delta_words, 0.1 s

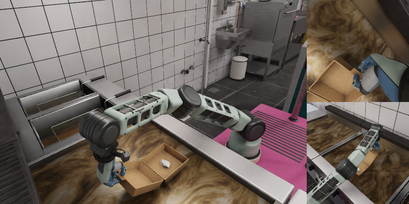R -134 520 442, 44 78 45, -63 63 -46, 0, tips 15 30 90, 16 44 91, 6 36 60, -8 34 53, -18 33 48. Camera 617, -3 49 87, 100 6 0

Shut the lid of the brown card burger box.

R down 1 tipaway 0t501504499i501497499m500500498r500500499l500500498
